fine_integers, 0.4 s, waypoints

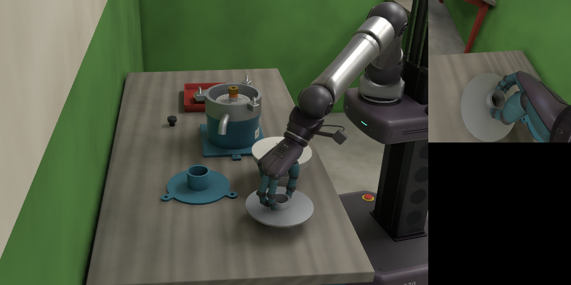R 586 474 65, -1 0 -100, 92 40 -1, 40, tips 15 20 124, 24 75 125, 6 74 125, -10 41 58, -21 41 52. Base. Camera 996 1455 784, -22 -85 -48, -97 25 0
58559,47408,6490,-17185,-26224,120,3967,1471,1964,12417,2405,7453,12540,566,7408,12489,-969,4085,5756,-2144,4087,5248,0,0,0

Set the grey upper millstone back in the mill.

58382,41936,15665,-17938,-25683,55,2522,1889,5814,11000,2168,5284,11946,529,5453,11795,-972,4165,5636,-2118,4118,5201,18,10,-2
